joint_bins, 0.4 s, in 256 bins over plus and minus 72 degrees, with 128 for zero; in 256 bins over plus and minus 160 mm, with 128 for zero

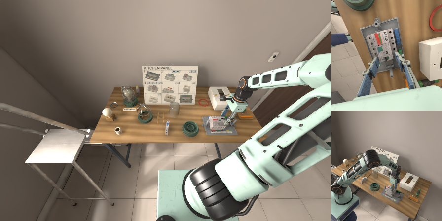R joints 65 40 41 108 -37 46 -94, 426 -262 87, 0 -1 -100, 100 0 0, 56. Torso joints 414. Base. Head 0 50. Camera -3 135 686, 64 0 -77, 0 -100 0

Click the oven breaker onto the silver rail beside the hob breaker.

131 122 132 129 133 131 126 103 128 128 128 128 128 128
